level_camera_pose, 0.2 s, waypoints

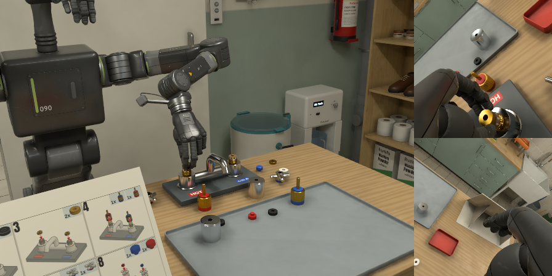R -282 62 1001, 0 100 0, 47 0 -88, 96, tips 15 -12 123, 21 106 124, 4 106 125, -13 107 122, -28 104 102. L -74 463 1076, 0 100 0, -40 0 92, 16, tips 14 -31 124, 24 -62 126, 7 -63 125, -10 -40 63, -21 -39 57. Camera 1402, -1 34 94, 100 4 0
R429515500500600500547500412096t500500500i500500500m500500500r500500500l500500500 L482616519500600500460500592016t500500500i500500500m500500500r500500500l500500500

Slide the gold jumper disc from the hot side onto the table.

R429515500500600499547500411096 L482614519500600500460500592001t502489497i499506498m499504498r500500498l500500498
